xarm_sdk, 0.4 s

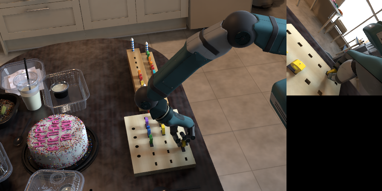R 159 467 45, -17 -1 -99, 2 -100 0, 1, tips 15 35 125, 16 59 126, 7 44 74. Base. Camera -741 671 1016, 77 -7 -63, -13 -99 -6
arm.set_servo_cartesian([159.3, 467.2, 44.7, 179.8, 9.7, 1.2])
arm.set_gripper_position(7)
arm.move_thumb(15.0, 35.4, 124.6)
arm.move_index(15.6, 58.7, 126.0)
arm.move_middle(6.6, 43.5, 74.3)
base.move(0.0, 0.0, 0.0)

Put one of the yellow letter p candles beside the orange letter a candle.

arm.set_servo_cartesian([159.5, 467.2, 72.3, 179.8, 9.7, 1.2])
arm.set_gripper_position(0)
arm.move_thumb(15.0, 37.6, 123.7)
arm.move_index(16.2, 55.3, 125.9)
arm.move_middle(6.6, 43.5, 72.3)
base.move(-0.2, 0.0, 0.0)
